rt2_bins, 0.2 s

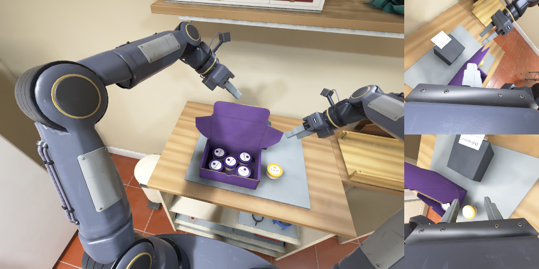R 547 -204 168, 10 52 -85, 49 -77 -42, 53. L 538 28 312, 12 -70 -71, -80 -49 35, 0. Base. Camera 49 18 662, 64 16 -75, 24 -97 0

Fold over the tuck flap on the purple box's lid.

0 128 128 128 128 128 128 132 124 128 123 128 128 128 255 128 128 128
